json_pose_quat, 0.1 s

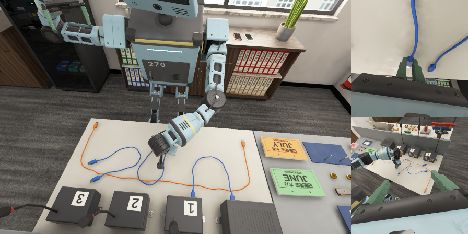R 283 -333 521, 64 44 -63, 58 -82 2, 110. L 494 57 32, -44 14 -89, -31 -95 0, 15. Base. Camera 910 99 789, -64 -2 -77, -8 100 3
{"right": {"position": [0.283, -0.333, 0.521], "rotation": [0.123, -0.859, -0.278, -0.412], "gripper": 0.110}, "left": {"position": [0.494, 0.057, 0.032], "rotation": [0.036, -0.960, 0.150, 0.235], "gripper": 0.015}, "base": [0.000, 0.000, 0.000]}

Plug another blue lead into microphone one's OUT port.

{"left": {"position": [0.500, 0.058, 0.044], "rotation": [0.056, -0.944, 0.229, 0.231], "gripper": 0.000}}
